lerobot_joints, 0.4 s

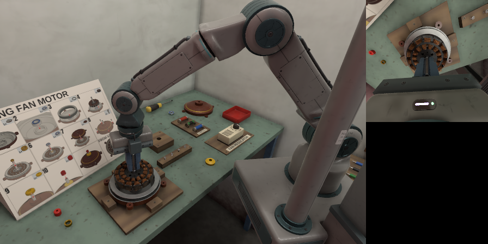R joints -88 38 -10 91 8 52 59, 140 555 111, 0 0 -100, 29 -96 0, 12. Torso joints 515. Camera -416 515 590, 85 -16 -51, -16 -99 5
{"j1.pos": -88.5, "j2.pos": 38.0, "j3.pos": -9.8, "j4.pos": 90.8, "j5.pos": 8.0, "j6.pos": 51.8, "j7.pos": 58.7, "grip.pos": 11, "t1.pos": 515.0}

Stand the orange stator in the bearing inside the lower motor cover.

{"j1.pos": -88.2, "j2.pos": 38.4, "j3.pos": -9.7, "j4.pos": 91.4, "j5.pos": 8.0, "j6.pos": 50.8, "j7.pos": 58.5, "grip.pos": 0, "t1.pos": 515.3}
